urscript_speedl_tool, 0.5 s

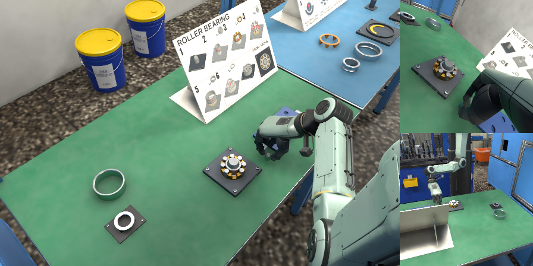R 216 787 601, 0 100 0, -80 0 59, 7, tips 20 37 149, 21 75 150, 8 52 89, -13 48 80. Camera 818, 0 76 66, 100 -1 0

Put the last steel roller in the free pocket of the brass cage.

speedl(in_tool([0.000, 0.000, 0.000, 0.00, 0.00, 0.00]), a=5)
rq_move(255)
set_thumb([-0.001, 0.007, -0.003])
set_index([0.000, -0.011, -0.002])
set_middle([0.000, 0.000, 0.000])
set_ring([0.000, 0.000, 0.000])
